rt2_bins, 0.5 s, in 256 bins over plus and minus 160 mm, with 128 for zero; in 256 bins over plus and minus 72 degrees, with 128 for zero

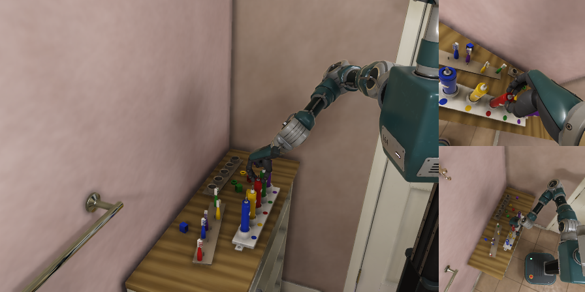R 379 -297 1013, 0 0 -100, 87 -49 0, 17, tips 15 30 124, 24 63 125, 6 62 124, -10 43 56, -22 42 51. Base. Camera 489 792 1703, 2 -89 -46, -100 -3 1

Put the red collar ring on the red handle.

0 129 128 129 128 128 128 200 127 118 131 129 135 129 128 133 129 128 128 128 128 128 128 128 128 128
